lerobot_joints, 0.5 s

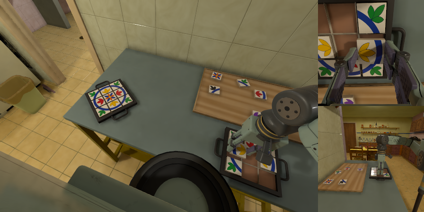R joints 110 99 -75 141 107 -93 36, 459 -178 55, 1 -1 -100, 5 100 -1, 47. Torso joints 590. Base. Head 20 55. Camera 223 25 511, 54 20 -82, 35 -94 0
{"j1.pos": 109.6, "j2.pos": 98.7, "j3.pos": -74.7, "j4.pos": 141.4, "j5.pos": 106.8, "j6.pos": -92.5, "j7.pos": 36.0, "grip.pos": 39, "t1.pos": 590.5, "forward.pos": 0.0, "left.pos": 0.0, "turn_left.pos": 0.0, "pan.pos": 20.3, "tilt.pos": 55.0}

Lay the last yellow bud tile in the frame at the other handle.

{"j1.pos": 109.6, "j2.pos": 97.8, "j3.pos": -75.7, "j4.pos": 142.0, "j5.pos": 106.0, "j6.pos": -92.4, "j7.pos": 34.9, "grip.pos": 31, "t1.pos": 590.4, "forward.pos": 0.0, "left.pos": 0.0, "turn_left.pos": 0.0, "pan.pos": 20.4, "tilt.pos": 55.0}
